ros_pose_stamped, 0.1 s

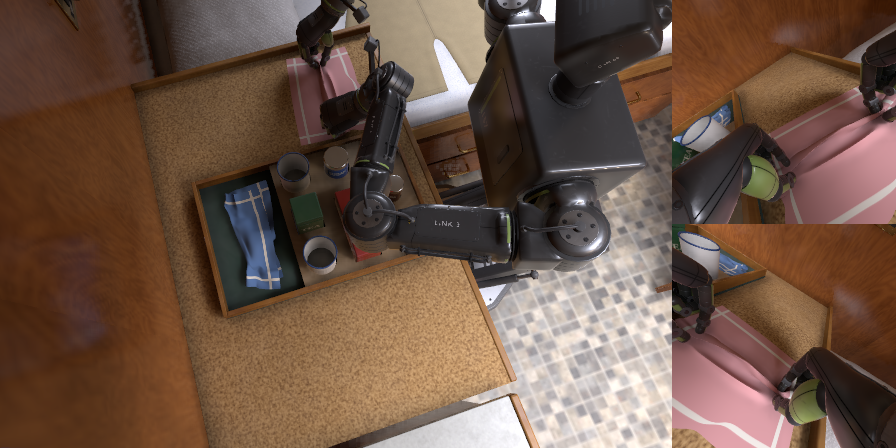R 407 -346 14, -6 17 -98, 96 28 -1, 0, tips 16 36 123, 16 55 124, 7 44 70, -10 41 62, -22 39 56. L 377 -177 14, 1 -18 -98, -99 -13 1, 1, tips 16 -34 124, 16 -58 125, 6 -43 72, -10 -40 64, -22 -39 58. Base. Camera 428 395 969, -3 -32 -95, -100 9 0
right_pose: {position: {x: 0.4067, y: -0.3463, z: 0.0138}, orientation: {x: -0.600, y: -0.795, z: -0.051, w: 0.076}}
right_gripper: {position: 0.0000}
right_thumb: {thumb_x: 0.0158, thumb_y: 0.0356, thumb_z: 0.1235}
right_index: {index_x: 0.0163, index_y: 0.0548, index_z: 0.1244}
right_middle: {middle_x: 0.0067, middle_y: 0.0437, middle_z: 0.0702}
right_ring: {ring_x: -0.0103, ring_y: 0.0407, ring_z: 0.0621}
right_little: {little_x: -0.0215, little_y: 0.0394, little_z: 0.0563}
left_pose: {position: {x: 0.3766, y: -0.1774, z: 0.0144}, orientation: {x: 0.747, y: -0.658, z: 0.066, w: 0.065}}
left_gripper: {position: 0.0014}
left_thumb: {thumb_x: 0.0159, thumb_y: -0.0339, thumb_z: 0.1240}
left_index: {index_x: 0.0161, index_y: -0.0575, index_z: 0.1250}
left_middle: {middle_x: 0.0062, middle_y: -0.0432, middle_z: 0.0719}
left_ring: {ring_x: -0.0099, ring_y: -0.0401, ring_z: 0.0638}
left_little: {little_x: -0.0215, little_y: -0.0390, little_z: 0.0578}
base: {forward: 0.0000, left: 0.0000, turn_left: 0.000}

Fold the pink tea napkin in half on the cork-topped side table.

right_pose: {position: {x: 0.4064, y: -0.3464, z: 0.0106}, orientation: {x: -0.599, y: -0.795, z: -0.051, w: 0.076}}
right_thumb: {thumb_x: 0.0159, thumb_y: 0.0426, thumb_z: 0.1215}
right_index: {index_x: 0.0175, index_y: 0.0479, index_z: 0.1224}
right_middle: {middle_x: 0.0067, middle_y: 0.0438, middle_z: 0.0676}
right_ring: {ring_x: -0.0103, ring_y: 0.0413, ring_z: 0.0594}
right_little: {little_x: -0.0213, little_y: 0.0405, little_z: 0.0539}
left_pose: {position: {x: 0.3774, y: -0.1773, z: 0.0231}, orientation: {x: 0.747, y: -0.658, z: 0.066, w: 0.064}}
left_gripper: {position: 0.0011}
left_thumb: {thumb_x: 0.0149, thumb_y: -0.0345, thumb_z: 0.1239}
left_index: {index_x: 0.0160, index_y: -0.0587, index_z: 0.1255}
left_middle: {middle_x: 0.0058, middle_y: -0.0432, middle_z: 0.0723}
left_ring: {ring_x: -0.0099, ring_y: -0.0401, ring_z: 0.0639}
left_little: {little_x: -0.0210, little_y: -0.0394, little_z: 0.0575}
base: {forward: 0.0001, left: 0.0001, turn_left: 0.000}
